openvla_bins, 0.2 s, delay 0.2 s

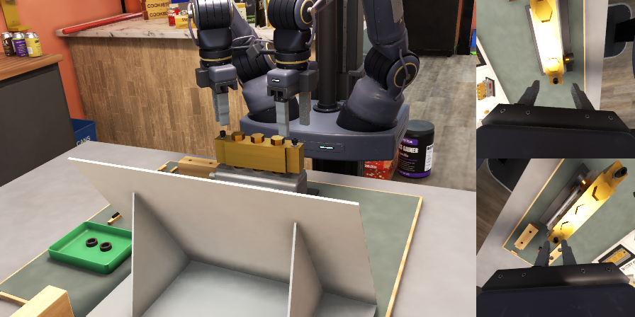R -35 -89 1048, 7 91 41, 34 36 -87, 22. L 114 -68 975, 8 91 41, 64 -36 68, 64. Base. Camera 542, -8 -91 -41

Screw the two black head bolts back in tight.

128 137 132 128 127 128 51 128 137 132 128 129 128 56 128 128 128
